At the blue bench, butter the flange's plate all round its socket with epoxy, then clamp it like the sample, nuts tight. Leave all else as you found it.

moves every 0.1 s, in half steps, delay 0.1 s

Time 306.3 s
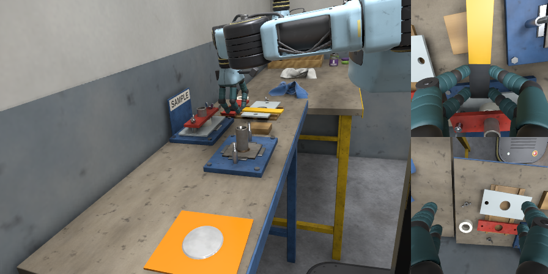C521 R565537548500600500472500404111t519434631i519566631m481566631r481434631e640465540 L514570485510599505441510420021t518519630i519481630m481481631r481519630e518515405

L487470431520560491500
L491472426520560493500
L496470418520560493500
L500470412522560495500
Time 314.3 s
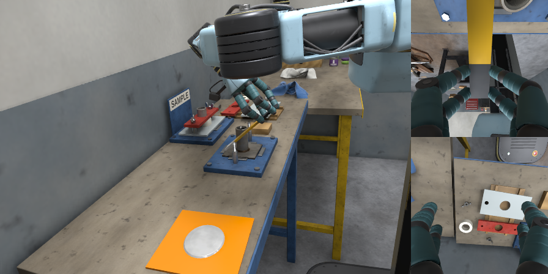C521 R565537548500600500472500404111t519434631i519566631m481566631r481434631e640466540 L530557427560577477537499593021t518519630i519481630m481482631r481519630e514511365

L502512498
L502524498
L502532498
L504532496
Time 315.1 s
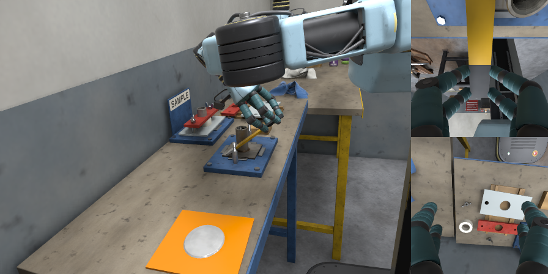C521 R565537548500600500472500404111t519434631i519566631m481566631r481434631e640466540 L534563425559577477537499593021t518519630i519481630m481481631r481519630e515514362

L555500477
L553500475
L551500478
L549500482
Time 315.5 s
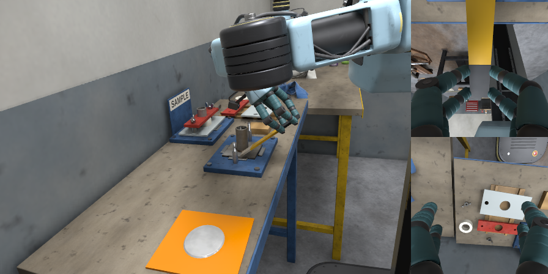C521 R565537548500600500472500404111t519434631i519566631m481566631r481434631e640466540 L543564421559578477537499593021t518519630i519481630m481481631r481519630e516514358

L540500500
L529500519
L522500535
L518500543
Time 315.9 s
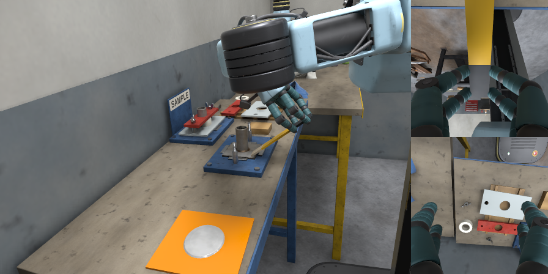C521 R565537548500600500472500404111t519434631i519566631m481566631r481434631e640466540 L549563423559578477537499593021t518519630i519481630m481482631r481519630e516515360

L518500543e488500547
L518500537m500533481r500467481
L509500512
L497502484
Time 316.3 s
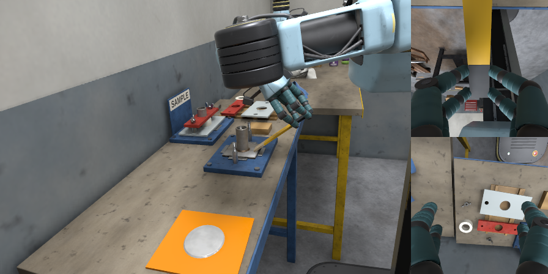C521 R565537548500600500472500404111t519434631i519566631m481566631r481434631e640465540 L552563430559577477537500593021t518518630i519480630m481481631r481519630e514515366

L486502461
L484502451
L484500449
L482500457
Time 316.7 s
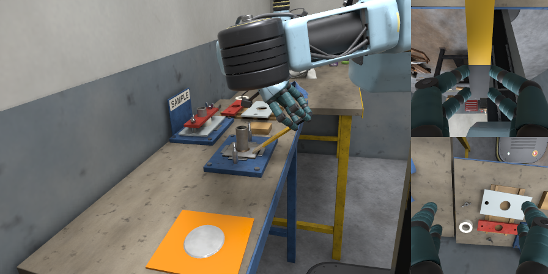C521 R565537548500600500472500404111t519434631i519566631m481566631r481434631e640465540 L549563423559577477537499593021t518519630i519481630m481481631r481519630e516515359

L473500475
L464500496
L456500510
L451502518
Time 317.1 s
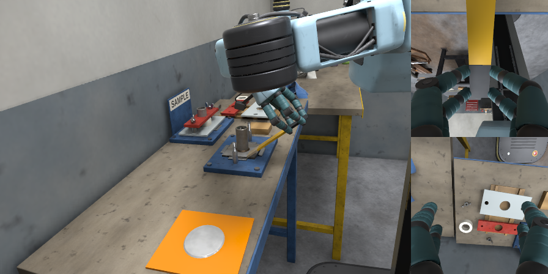C521 R566537548500600500472500404111t519434631i519566631m481566631r481434631e640465540 L543563421559577477537499593021t518519630i519482630m481482631r481519630e516514357

L449502520
L451502520
L453500518
L457500518
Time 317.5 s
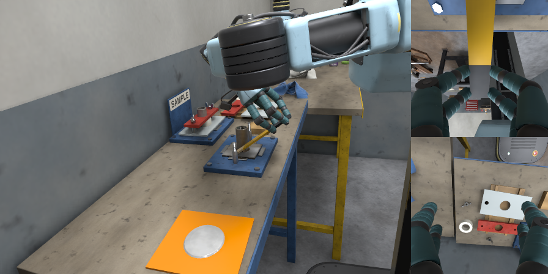C521 R565537548500600500472500404111t519434631i519566631m481566631r481434631e640465540 L535563425559577477537499593021t518519630i519482630m481482631r481519630e515514362

L469500511
hold
L496502500
hold
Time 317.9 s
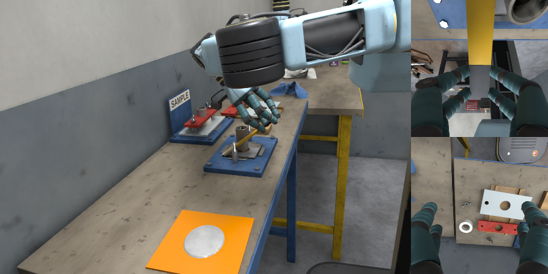C521 R565537548500600500472500404111t519434631i519566631m481566631r481434631e640465540 L530563426559577477537499593021t518519630i519482630m481482631r481519630e514514364

hold
L502482498
L502460498t501481493i499529486m499533481r499467481e498478500
L501434486498494502500
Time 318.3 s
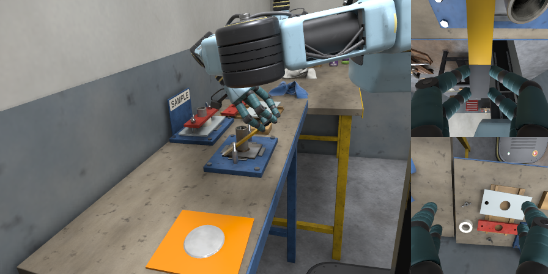C521 R565538548500600500472500404111t519434631i519566631m481566631r481434631e640466540 L530561426559577477537499593021t518519630i519481630m481482630r481519630e514513364

L503422472498486504500
L504430448500474508500
L501452430500464510500
L494478418499458512500
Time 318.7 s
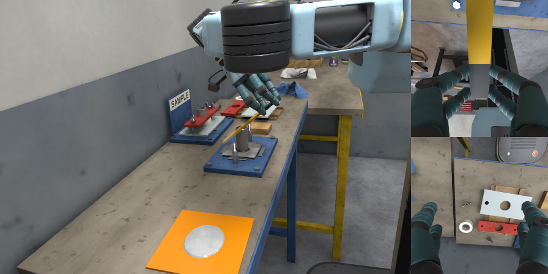C521 R565538548500600500472500404111t519434631i519566631m481566631r481434631e640466540 L531550421558579483528500596021t519519630i519481630m481482630r481519630e516508358

L490496414499454512500
L484506415498454510500
L480508417500452508500
L476506417500452506500
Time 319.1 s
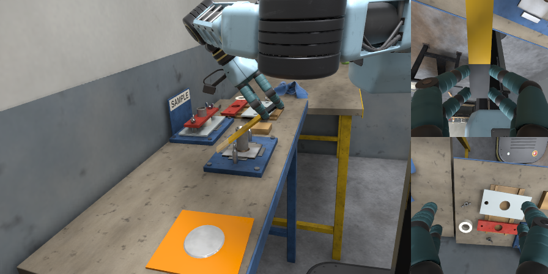C521 R565537548500600500472500404111t519434631i519566631m481566631r481434631e640466540 L528549405555584501497501600021t519519630i519481630m481482630r481519630e529507335

L470504417502452504500
L464504416502452502500
L460506416502454500500
L454508414502454498500
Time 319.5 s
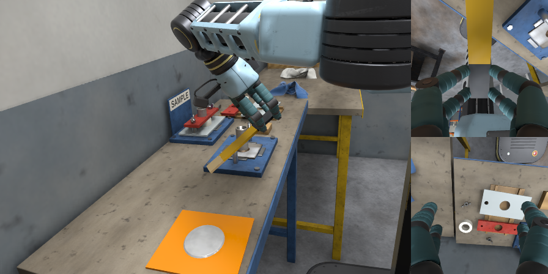C521 R565537547500600500472500404111t519434631i519566631m481566631r481434631e640466540 L521550391551584518468499595021t519519630i519481630m481482630r481519630e542508323

L452512412502454496500
L448526412502454496500
L450544418504460494500
L465560444504472494500
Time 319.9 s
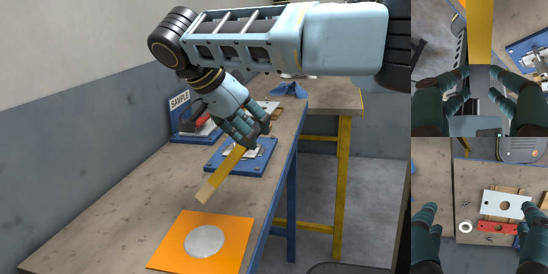C521 R565537547500600500472500404111t519434631i519566631m481566631r481434631e640466540 L512554377547582533444499583021t519519630i519481630m481482630r481519630e551509318

L483566471506486492500
L496560492506496492500
L502548502508500492500
L510528510506500494500
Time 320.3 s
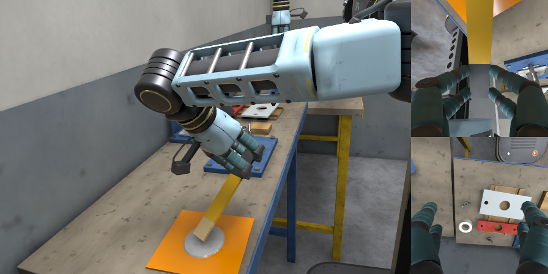C521 R565537547500600500472500404111t519434631i519566631m481566631r481434631e640466540 L510565373549578539439499579021t519519630i519481630m481482630r481519630e551510318

L519512511
L516502509
L510500506
hold
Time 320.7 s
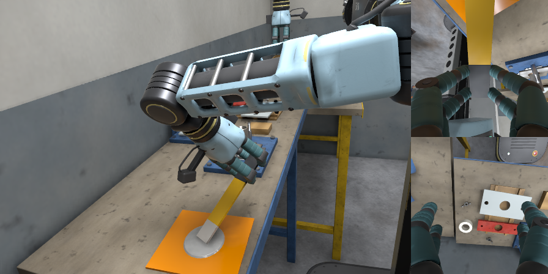C521 R565537547500600500472500404111t519434631i519566631m481566631r481434631e640466540 L512566375550577540438499579021t519519630i519481630m481482630r481519630e551511318

hold
hold
L502482500
L502462502
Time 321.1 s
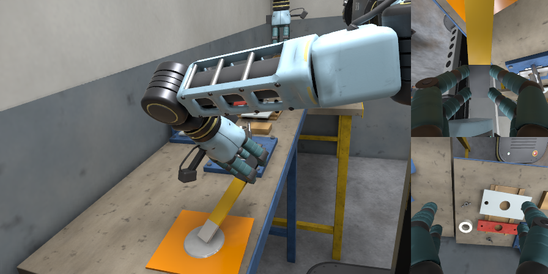C521 R565537547500600500472500404111t519434631i519566631m481566631r481434631e640466540 L512566375550577540438499579021t519519630i519481630m481482630r481519630e551511318

L500432508
L497414520
L488406549
Re500500502 L482412577502498498500e449484526
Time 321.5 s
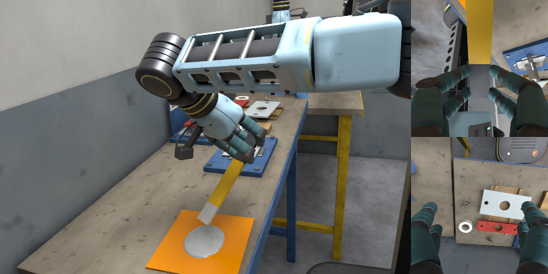C521 R565537547500600500472500404111t519434631i519566631m481566631r481434631e640466540 L511553378550577540438499579021t519519630i519481630m481482630r481519630e550509318

L475434603504496496500
L470456618
L468478626504496496500
L468488630504496496500
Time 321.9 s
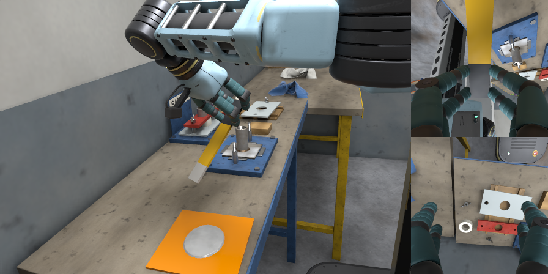C521 R565537548500600500472500404111t519434631i519566631m481566631r481434631e640466540 L506543397551575542437499578021t519519630i519481630m481482630r481519630e538507326

L474494631504496496500
L480496633504494498500
L492496635506494498500e441498575
L506496634506494498500e449496572
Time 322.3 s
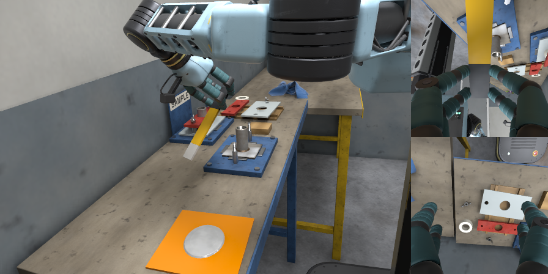C521 R565537548500600500472500404111t519434631i519566631m481566631r481434631e640466540 L502542420552573544436500576021t519519630i519481630m481482630r481519630e525507340

L528496629506494498500e459496566
L548496622506494498500e469498556
L563498613506494498500
L573500607506494496500
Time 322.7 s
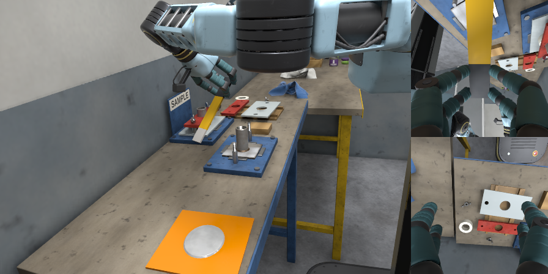C521 R565537548500600500472500404111t519434631i519566631m481566631r481434631e640466540 L508542442552571547433499575021t519519630i519481630m481482630r481519630e519506350

L579508602504494496500
L579518598504494496500
L570540587
L557560571504496498500
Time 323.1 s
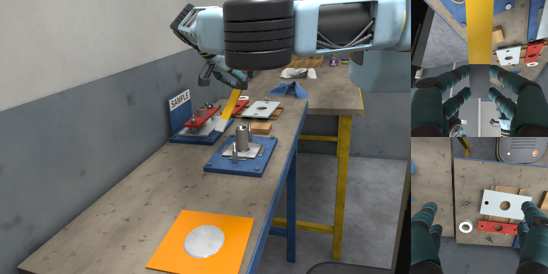C521 R565537548500600500472500404111t519434631i519566631m481566631r481434631e640466540 L520543458553569549432500573021t519519630i519481630m481482630r481519630e516507357

L536570544
L519570519
L506562502t499482493i501529486m501533481r501467480
L500550496502496500500
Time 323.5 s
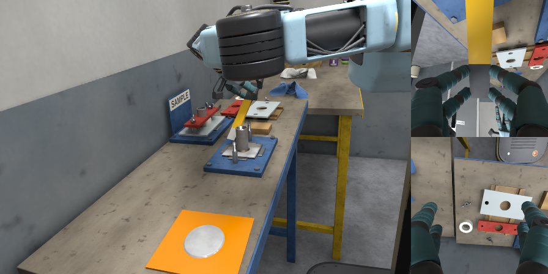C521 R565537548500600500472500404111t519434631i519566631m481566631r481434631e640466540 L526556465553568551431500572021t519519630i519481630m481482630r481519630e515513363

L490532494502486500500
L480514491500476502500e507498476
L471504487500468502500e509490470
L471502485502470500500e509486470
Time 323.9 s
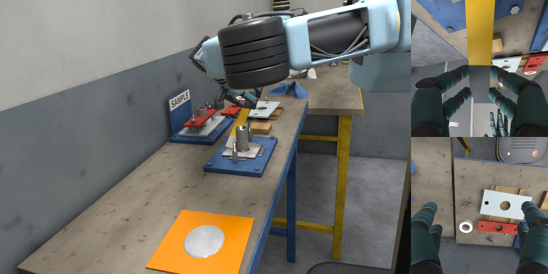C521 R566537548500600500472500404111t519434631i519566631m481566631r481434631e640466540 L523560465546569556423499564021t518519630i519481630m481481630r481519630e515513360

L489502488500490500500e503494488
L512502491500514500500
L528502493500534500500
L534502490500544500500
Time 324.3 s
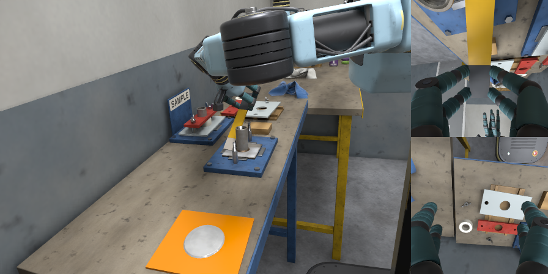C521 R565537548500600500472500404111t519434631i519566631m481566631r481434631e640466540 L523560463547569555424499566021t518519630i519481630m481482630r481519630e516513359

L531500487502548498500
L529498485502548498500
L529500483502548498500
L529502481500548500500
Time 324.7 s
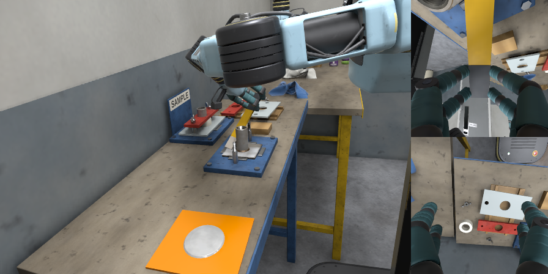C521 R565537548500600500472500404111t519434631i519566631m481566631r481434631e640466540 L528560461560569539446499584021t518519630i519481630m481482630r481519630e514514365

L527502479500548502500
L525502477500548502500
L523502475502548502500
L523504473500548504500
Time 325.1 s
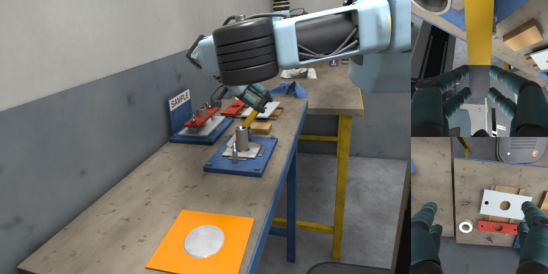C521 R565537548500600500472500404111t519434631i519566631m481566631r481434631e640466540 L533561457568570520472499596021t518519630i519481630m481482630r481519630e513515371

L521506473500548506500
L521508471500546508500
L519508471500548506500
L513506469500546504500
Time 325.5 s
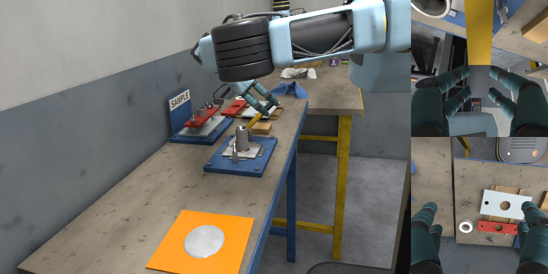C521 R565537548500600500472500404111t519434631i519566631m481566631r481434631e640466540 L535562452568573504496499600021t518519630i519481630m481482630r481519630e513514375

L509504472500544502500
L505502474500540502500
L514504467500538502500
L526506461502534504500e500492496
